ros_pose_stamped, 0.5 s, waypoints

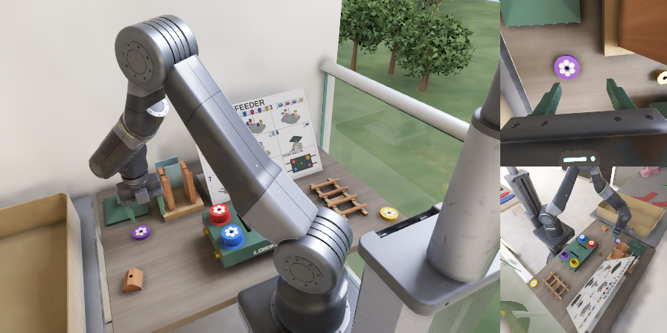R 508 261 78, 0 -1 -100, 0 -100 1, 72. Base. Camera -294 258 738, 76 -31 -57, -41 -91 -6
pose: {position: {x: 0.5078, y: 0.2609, z: 0.0780}, orientation: {x: 1.000, y: -0.001, z: -0.001, w: 0.003}}
gripper: {position: 0.0722}
base: {forward: 0.0000, left: 0.0000, turn_left: 0.000}

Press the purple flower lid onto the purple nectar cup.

pose: {position: {x: 0.5257, y: 0.2892, z: 0.0592}, orientation: {x: 1.000, y: 0.000, z: 0.002, w: -0.001}}
base: {forward: -0.0001, left: 0.0001, turn_left: 0.000}
